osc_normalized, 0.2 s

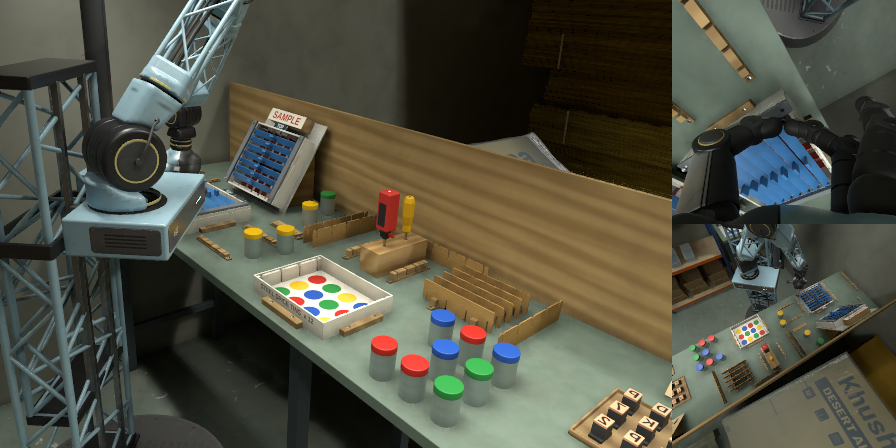R 56 416 91, -7 3 -100, -99 -9 6, 1, tips 0 -14 159, 30 100 174, 0 10 160, -30 100 174. Base. Camera 480 -1136 672, 2 93 -37, 100 0 6

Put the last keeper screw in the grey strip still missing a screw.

[0.010, -0.024, -0.038, 0.000, 0.000, 0.000, 1.00, 0.000, 0.000, 0.000, 0.000, 0.000, 0.000, 0.000, 0.000, 0.000, 0.000, 0.000, 0.000, 0.000, 0.000, 0.000]
